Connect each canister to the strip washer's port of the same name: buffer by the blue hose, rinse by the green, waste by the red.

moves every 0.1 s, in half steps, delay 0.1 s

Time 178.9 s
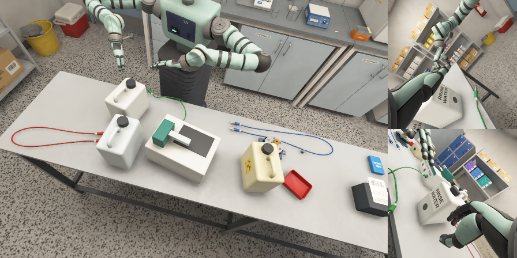C558 R423676441498596471520472406029t513518605i520559605m505560605e371646534 L482673432473596496596526486026t549413562i523379581m504371586e586640431

R543512507510536503500 L558446432505488513500
R543514509509536505500 L543450424505488513500
R541514507509536505500 L524456414505488513500t498499500
R541514507510536503500 L507462404504488515500
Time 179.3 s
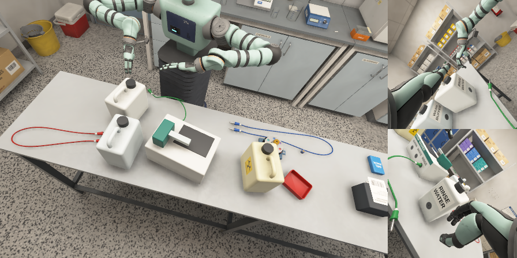C558 R432679442488597479494479402029t513518605i520559605m505560605e376645520 L493661415464593497593536496025t547413562i523379581m504371586e597635441

R540512505510536503500 L497466405504488515500t501500500
R538512502510536503500 L494468413503488512500t501500500
R536512498510536501500 L495474435501490508500
R535512494510536499500 L496482461499494506500
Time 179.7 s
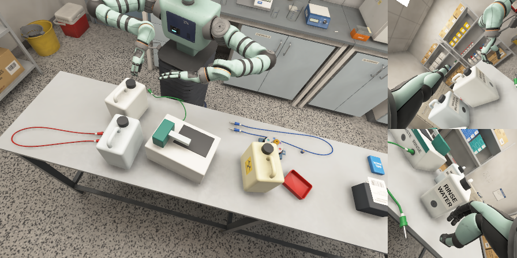C558 R441683442482598491468486406029t513518605i520559605m505560605e387639503 L493654394455589497589545505025t547413562i523379581m504371586e593640436

R533512490510536499500 L498490482
R532514486510536497500 Lt501500500
R530514485510536497500 L498496504500498500500
R530514485508536497500
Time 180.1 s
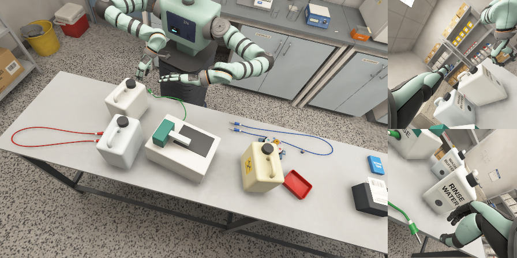C558 R448687440482598505443493418029t513518605i520559605m505560605e401632491 L493653390453588496588547507025t548413562i523379581m504371586e590642434

R528518485508532497500
R526526487506528499500 Lt499500500
R517536492504520498500
R510542497502512498500
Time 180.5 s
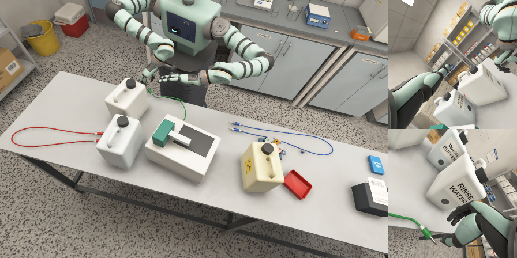C558 R454693436485598515425499434029t513518605i520559605m505560605e415630484 L492653390453588496588547508026t548413562i523379581m504371586e590641434

R504538502 L498496504
R500526504500502500500e503530494 Lt498499500
R500514504
Lt501500500
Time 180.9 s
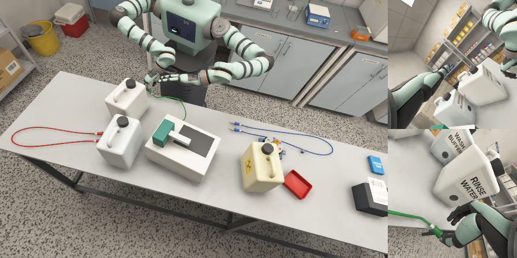C558 R455701436486598517422500437029t513518605i520559605m505560605e418635482 L492653390453588496588547507025t547413562i523379581m504371586e590641434

Lt501500500
hold
Lt499500500
Lt501500500
R498496502 Lt499500500
R496496504 L497496506
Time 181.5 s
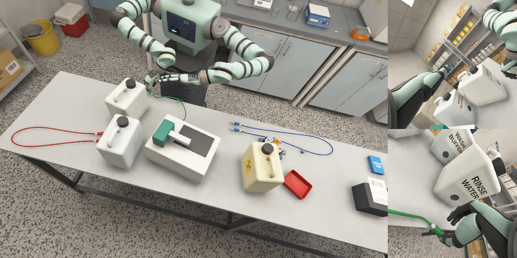C558 R455701436486598516422500437029t513518605i520559605m505560605e418636482 L492653390453588496588547507025t547413562i523379581m504371586e590641434

hold
L497496506
hold
hold
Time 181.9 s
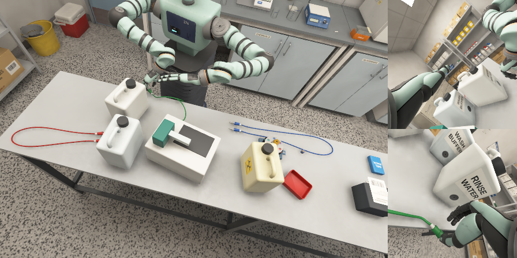C558 R455701436486598516422500437029t513518605i520559605m505560605e418636482 L492653391453588496588547508025t546413562i523379581m504371586e590641434

R500508502506498503500 Lt501500500
R502520502509496507500
R504524502511496509500
R506526501511498509500
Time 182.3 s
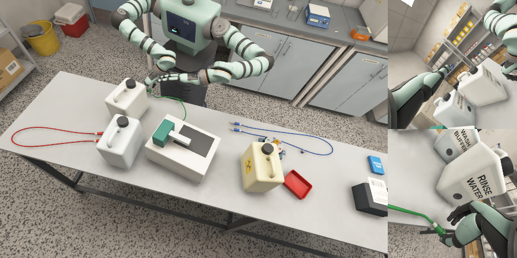C558 R455704436483596521424500436029t513518605i520559605m505560605e420637481 L492653391453588496588547507025t547413562i523379581m504371586e590641434

R502524502
R500520502
R500514504
R500510504500500500500
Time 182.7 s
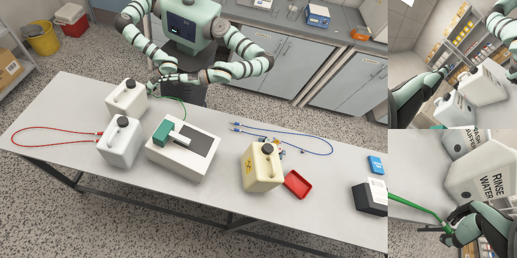C558 R455710436479595525424500435029t513518605i520559605m505560605e424641480 L492653391453588496588547507025t547413562i523379581m504371586e590641434

hold
Rt500503500i500498500m500497500
R498504504t500505500i500496500m500495500
Rt500505500m500495500
